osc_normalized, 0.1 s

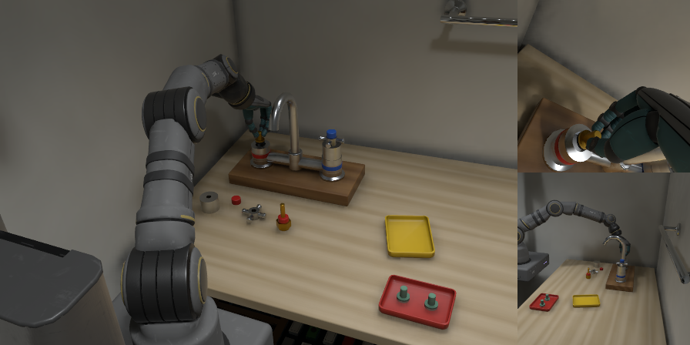R 660 149 118, 0 0 -100, 93 -37 0, 5, tips 13 29 104, 18 49 105, 4 44 105. Base. Camera -385 -404 763, 74 40 -54, 43 -90 -8

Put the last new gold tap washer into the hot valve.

[0.000, 0.000, -0.008, -0.004, 0.005, 0.000, 1.00, 0.000, 0.000, 0.000, 0.000, 0.000, 0.000, 0.000, 0.000, 0.000, 0.000, 0.000, 0.000]
